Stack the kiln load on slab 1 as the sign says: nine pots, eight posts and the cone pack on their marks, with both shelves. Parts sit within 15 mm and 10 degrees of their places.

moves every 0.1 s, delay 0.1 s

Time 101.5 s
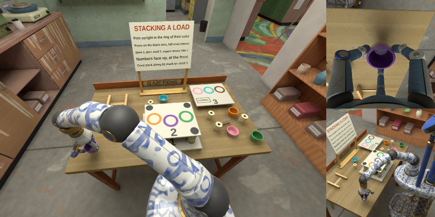C549 R403664322500600500408500539057t500464647i531519647m468519647e473568295 E494549

R546470513
R547473514
R548475514
R548477514
R549478514
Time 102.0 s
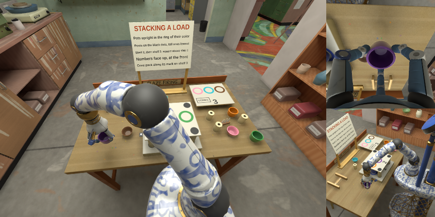C549 R429647330499600500408499539057t500464647i531519647m468519647e495548292 E494549

R550479514
R551480515i485490495
R551481515
R550482515
R551482515
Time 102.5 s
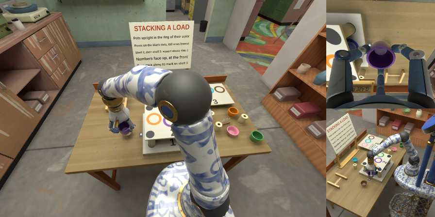C549 R452638337499600500408499539057t500464647i531518647m468519647e509541288 E494549

R551483515
R551485515
R551487515
R552489515
R553491514
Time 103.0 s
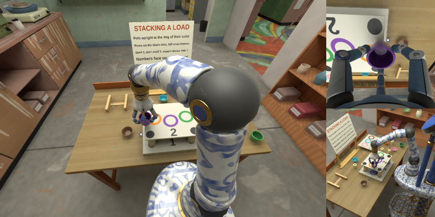C549 R482629345499600499408499539057t500464647i531518647m468519647e523536280 E494549

R552497515
R550504515
R542513512
R529520508501500499500
R516522504
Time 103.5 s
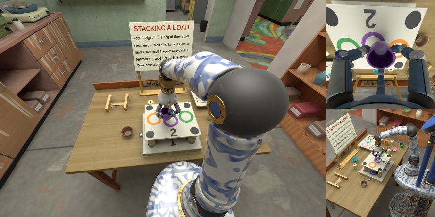C549 R505630352499600499408499539057t500464647i531518647m468519647e527535280 E494549

R506519502
R501514501
R500509500
R500505499
hold
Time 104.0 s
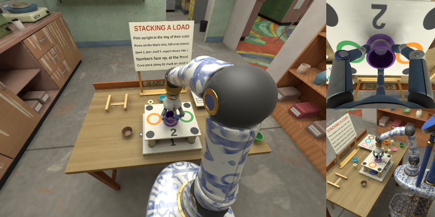C549 R509639353500600500408500539057t500464647i531518647m468519647e527536284 E494549

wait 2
R500500500t500507498i492495498m508494498
Rt500500501i499500500m501500500
R500499500t500499500i501500500m499500500
R500498500t500499500i501501500m499501500
Rt500498499i502501500m498501500
R500497500t500498500i502501500m498501500
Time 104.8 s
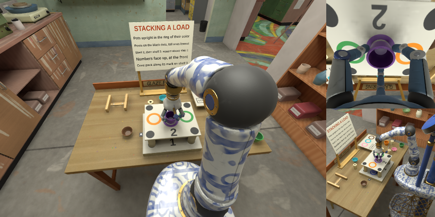C549 R509638353500600500408500539061t500462647i533519647m466520647e527536284 E494549

R500489500t500491500i507504500m493504500
R502481500t500488500i510506500m490505500
R509473499i509505500m492504500
R518471499
R532480498
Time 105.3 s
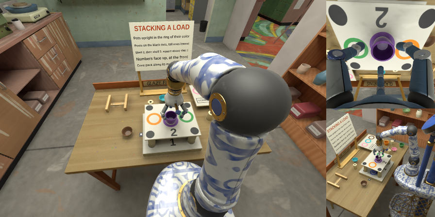C549 R512630353500600500408500539083t500450647i542525647m457525647e528535280 E494549

R544494497
R551504497
R553508496
R553509496500500499500
R553509496
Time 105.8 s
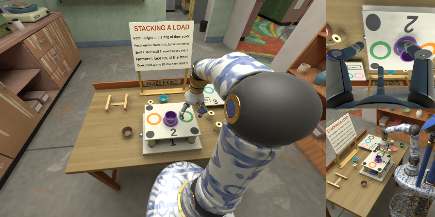C549 R536628351499600500408499539085t500449647i544525647m457525647e532534276 E494549

R553509496
R553509496
R553510496
R553510497
R553510497
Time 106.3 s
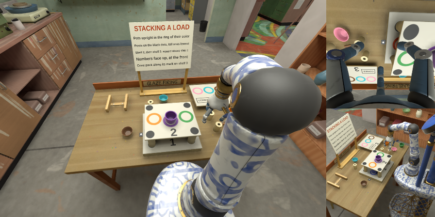C549 R564634349499600500408499539085t500449647i544525647m457525647e536535280 E494549

R553510496
R553510496
R553511496
R553512496500500498500e516511524
R552512496
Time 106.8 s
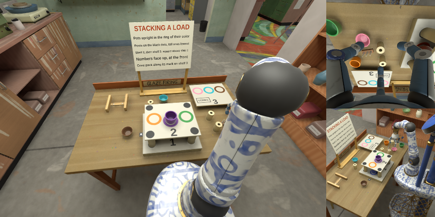C549 R592639347499600500408499539085t500449647i544525647m457525647e544539291 E494549

R551513497
R552515497
R551517496
R550519496
R549522497
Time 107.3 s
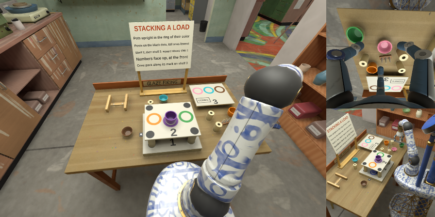C549 R622648345499600500408500538085t500449647i544525647m457525647e561550304 E494549

R546524498
R541527498
R533529498
R521526499
R510521500
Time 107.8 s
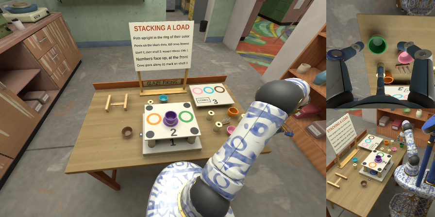C549 R640661343499600500408499538085t500449647i544525647m457525647e575561309 E494549

R503513500
R501507501
R500503501
hold
R499500500
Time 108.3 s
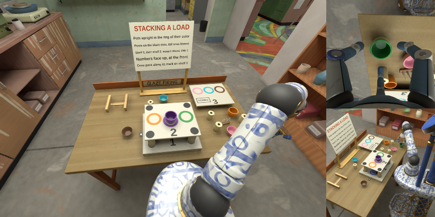C549 R642667343500600500408500539085t500449647i544525647m457525647e578565311 E494549

hold
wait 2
R500505500
R499512500
R499517501e502509507
R500518501
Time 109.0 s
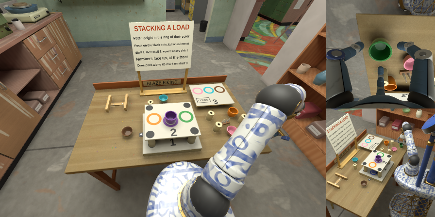C549 R642671344500600500408500539085t500449647i544525647m457525647e579567312 E494549

R500516500
R500512499
R500507500
R500504501
R500502500
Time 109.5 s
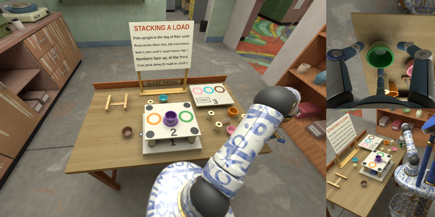C549 R642676344500600500408500539085t500449647i544525647m457525647e580569313 E494549

hold
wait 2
Rt500506500i495497500m505497500
Rt500511500i490494500m509494500
Rt500512500i490494500m510494500
Rt500512500i490494500m510494500
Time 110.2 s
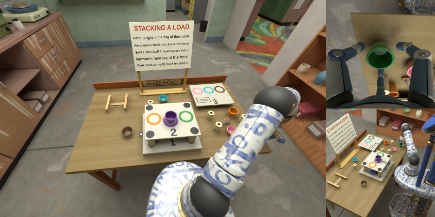C549 R642677344500600500408500539076t500454647i540523647m460523647e580570313 E494549

Rt500502500i498499500m502499500
Rt500505499i494496498m507496498
Rt500508497i489493496m512493496
Rt500513497i484491495m517490495
R500495500t500512497
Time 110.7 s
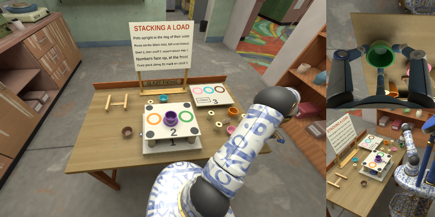C549 R642677344500600500408500539057t500463646i532518646m468519646e580570313 E494549

R499486500m515492496
R492475501
R481466503500498500500
R469464505500497500500
R460466506499497500500
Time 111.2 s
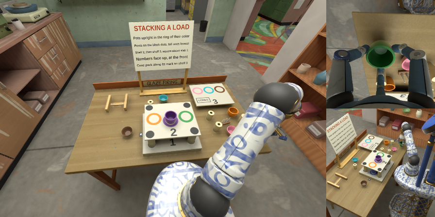C549 R636665344501600500407500537057t500464646i532518646m468518646e572560310 E494549

R454470507499497501500
R451473508500496501500
R449475508500496501500
R448477508499496501500
R448479508499496501500e469482486
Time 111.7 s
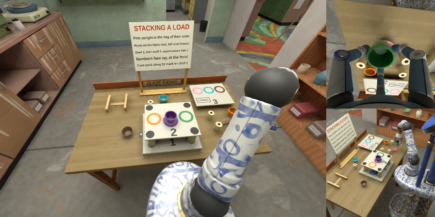C549 R614652348501600501405500532057t500464646i532518646m468518646e558549304 E494549

R448480509500496501500e470484485
R448480509500496501500
R448481508500496501500
R448482508499496501500
R447483509499496501500
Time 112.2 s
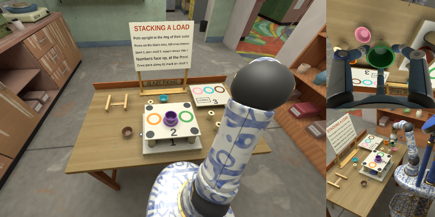C549 R587641352501600500403500525057t500464646i532518646m468518646e543540295 E494549

R447483509500496501500
R447483508500496501500
R447484508500496501500
R447486509500496500500i485493496m514491495
R446490509500496501500
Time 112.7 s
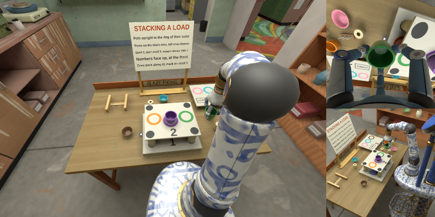C549 R557632357501600500401501517057t500464646i532518646m468518646e534536285 E494549

R446495508500496501500
R454503507500496501500
R465513506
R479519504500498501500
R491518502
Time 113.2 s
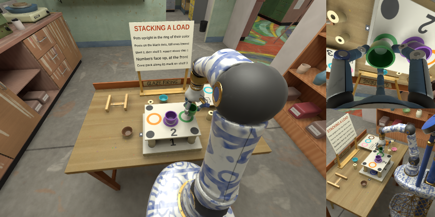C549 R533633361500600500401500511057t500464646i532518646m468518646e530537287 E494549

R498514500
R501509499500500500500
R501505500
hold
hold
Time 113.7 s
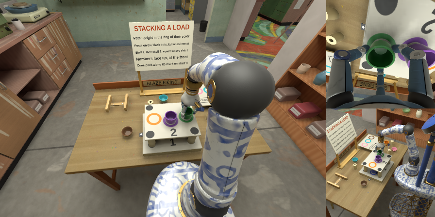C549 R532639361500600500401500510057t500464646i532518646m468518646e530538289 E494549

Rt500508498i489495497m511494497
R500499500t500503499i496498499m504498499
Rt500499500i501500500m499500500
R500498500t500499500i501501500m499500500
Rt500498500i502501500m499501500
R500496500t500498500i502501500m498501500
R500489500t500494500i505503500m495503500
